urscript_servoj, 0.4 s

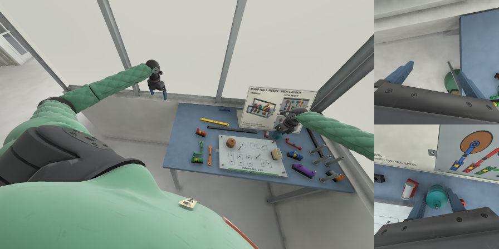R joints 74 39 -99 80 80 -69 -1, 862 -260 23, 0 0 -100, 71 -71 0, 50. L joints 19 68 -21 105 70 -94 22, 658 589 170, 0 0 -100, 0 -100 0, 110. Torso joints 799. Base. Camera 129 41 752, 54 31 -78, 50 -86 0
servoj([1.2853, 0.6876, -1.7204, 1.4004, 1.3982, -1.2029, -0.0213]) # right
rq_move(139) # right
servoj([0.3339, 1.1925, -0.3732, 1.8322, 1.2190, -1.6413, 0.3787]) # left
rq_move(0) # left
set_torso([0.799])
set_base([0.000, 0.000, 0.0000])

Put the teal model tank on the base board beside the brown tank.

servoj([1.2932, 0.6942, -1.7160, 1.4145, 1.3991, -1.2135, -0.0159]) # right
rq_move(178) # right
set_base([0.000, 0.000, 0.0001])
